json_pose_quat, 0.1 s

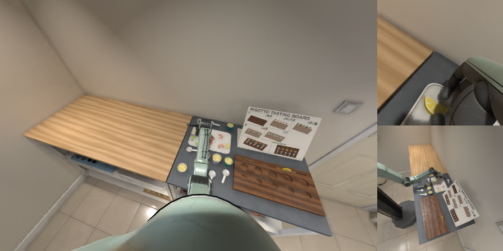R 754 126 21, 1 18 -98, 100 5 2, 15, tips 22 33 128, 23 81 131, 8 52 89, -13 49 79. Base. Camera 106 21 787, 66 18 -73, 26 -96 0
{"arm": {"position": [0.754, 0.126, 0.021], "rotation": [0.056, -0.687, -0.721, -0.069], "gripper": 0.015, "thumb": [0.022, 0.033, 0.128], "index": [0.023, 0.081, 0.131], "middle": [0.008, 0.052, 0.089], "ring": [-0.013, 0.049, 0.079]}, "base": [0.000, 0.000, 0.000]}

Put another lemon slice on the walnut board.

{"arm": {"position": [0.759, 0.131, 0.011], "rotation": [0.055, -0.688, -0.721, -0.070], "thumb": [0.022, 0.032, 0.128], "index": [0.023, 0.081, 0.130], "middle": [0.008, 0.053, 0.089], "ring": [-0.013, 0.049, 0.080]}}
